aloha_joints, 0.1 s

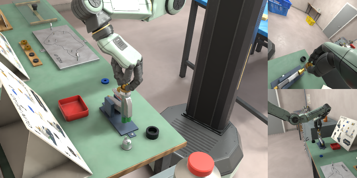R joints 10 47 57 38 -113 -97, 693 8 187, 0 0 -100, -18 98 0, 15, tips 20 38 149, 32 73 150, 7 71 149, -14 52 68. Torso joints 684. Base. Camera 1302 503 747, -64 -48 -60, -63 77 5
[0.166, 0.820, 1.000, 0.666, -1.978, -1.698, 0.13, 0.020, 0.038, 0.149, 0.032, 0.073, 0.150, 0.007, 0.071, 0.149, -0.014, 0.052, 0.068, 0.684, 0.000, 0.000, 0.000]

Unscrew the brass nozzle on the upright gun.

[0.175, 0.782, 1.074, 0.680, -1.954, -1.606, 0.22, 0.020, 0.033, 0.149, 0.032, 0.078, 0.150, 0.007, 0.078, 0.150, -0.014, 0.050, 0.071, 0.684, 0.000, 0.000, 0.000]
